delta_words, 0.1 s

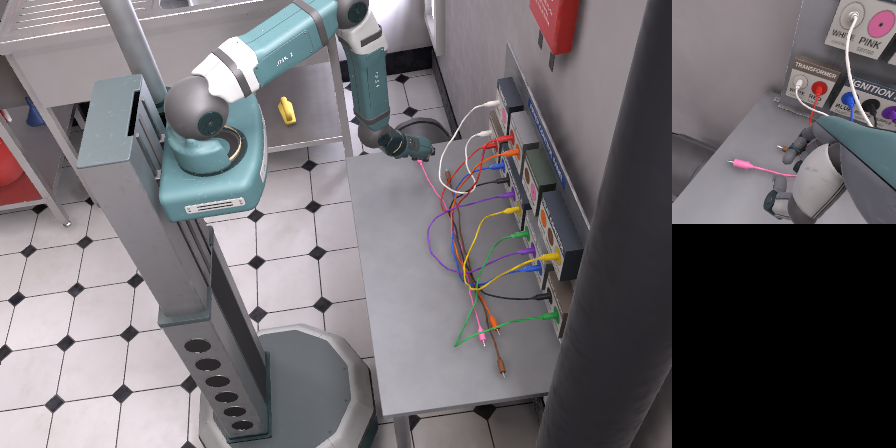R 37 1266 1264, -13 90 42, 99 14 1, 9, tips 18 30 106, 18 64 108, 6 43 74. Camera 1359, -10 76 64, 99 13 0

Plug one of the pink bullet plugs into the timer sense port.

R right 1 down 42 away 35 tipnear 2 ccw 9 tipright 6 open 1t500500500i500500500m500500500
